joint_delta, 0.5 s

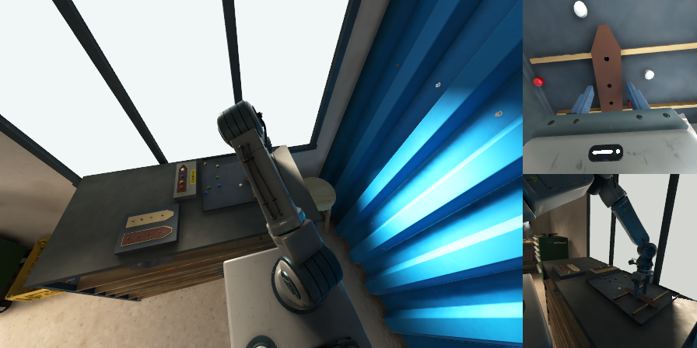R joints -20 54 -30 99 40 39 59, 589 -15 30, 0 0 -100, 100 -2 0, 61. Torso joints 542. Base. Camera -2 132 769, 62 -15 -77, -24 -97 0

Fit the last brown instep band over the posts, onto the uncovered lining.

R502503503500502495498500
